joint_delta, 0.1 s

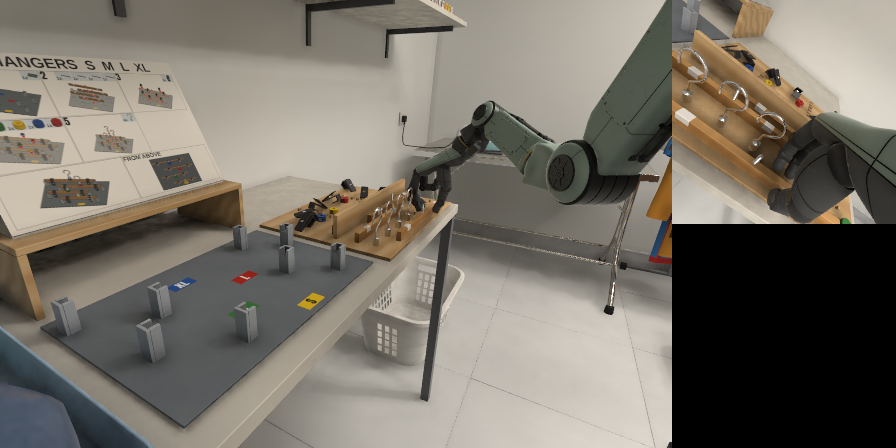R joints 67 22 83 29 -82 -52, 408 -499 41, 0 -1 -100, 97 -24 0, 24, tips 20 35 149, 31 77 150, 8 78 150, -14 49 79. Torso joints 648. Base. Camera 365 490 346, 27 -89 -36, -95 -30 2

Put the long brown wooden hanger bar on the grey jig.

R500497486501517491501t500500500i500500500r500500500
